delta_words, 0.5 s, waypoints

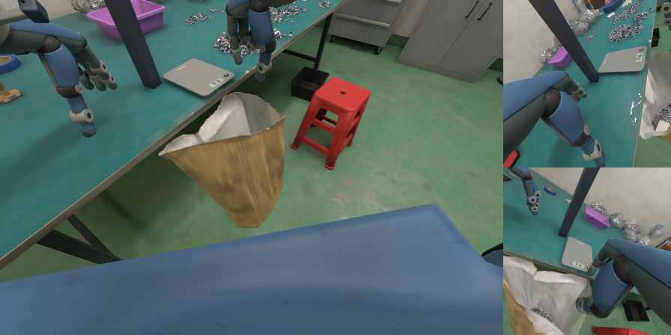R -7 289 571, -3 100 4, -64 -5 76, 44, tips 27 27 196, 26 123 198, 11 70 119, -18 64 106. L -385 314 431, 0 100 0, 18 0 -98, 154, tips 26 17 196, 37 -167 198, 7 -168 200, -22 -169 194. Camera 1169, 0 81 59, 100 0 0

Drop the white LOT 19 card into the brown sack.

done
